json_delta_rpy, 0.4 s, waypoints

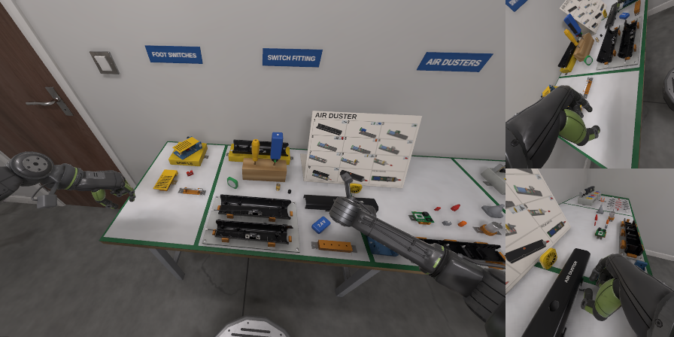R 510 -333 31, 50 -3 -86, -5 -100 1, 7, tips 17 31 107, 18 63 108, 6 43 74, -10 40 66, -22 39 60. L 421 442 141, 0 0 -100, -65 76 0, 18, tips 15 -24 124, 15 -70 125, 6 -43 74, -10 -40 66, -22 -39 60. Base. Camera 104 7 636, 71 5 -70, 7 -100 0

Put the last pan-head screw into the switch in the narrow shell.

{"right": {"position": {"x": 8.3, "y": -0.3, "z": -34.8}, "thumb": {"thumb_x": 0.0, "thumb_y": -0.2, "thumb_z": 0.1}, "index": {"index_x": 0.0, "index_y": 0.6, "index_z": 0.7}, "middle": {"middle_x": 0.0, "middle_y": 0.0, "middle_z": 0.1}, "ring": {"ring_x": 0.0, "ring_y": 0.0, "ring_z": 0.1}, "little": {"little_x": 0.2, "little_y": 0.0, "little_z": 0.1}}, "left": {"position": {"x": 0.0, "y": -0.2, "z": 0.1}, "thumb": {"thumb_x": 0.1, "thumb_y": 0.5, "thumb_z": 0.1}, "index": {"index_x": 0.0, "index_y": 0.1, "index_z": 0.0}, "middle": {"middle_x": -0.1, "middle_y": -0.1, "middle_z": 0.3}, "ring": {"ring_x": 0.0, "ring_y": 0.1, "ring_z": -0.1}, "little": {"little_x": 0.2, "little_y": 0.0, "little_z": 0.0}}, "base": {"forward": 0.0, "left": 0.1, "turn_left": 0.0}}
